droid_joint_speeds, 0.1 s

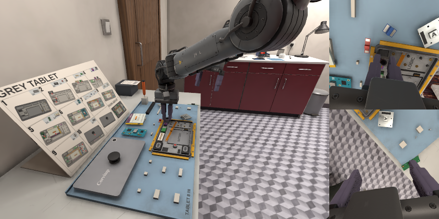R joints -58 -6 12 123 -34 -52 -31, 110 -213 144, 18 20 -96, 76 -65 0, 94. L joints 7 -7 -53 61 -3 -73 -41, 292 -80 46, -1 3 -100, -99 14 2, 16. Torso joints 727. Base. Camera 254 511 395, 7 -88 -47, -100 -8 -1

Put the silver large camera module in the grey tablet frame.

[0.00, 0.00, 0.00, 0.00, 0.00, 0.00, 0.00, 0.00, 0.00, 0.00, 0.00, 0.00, 0.00, 0.00, 0.00, 0.87, 0.000, 0.000, 0.000, 0.00]
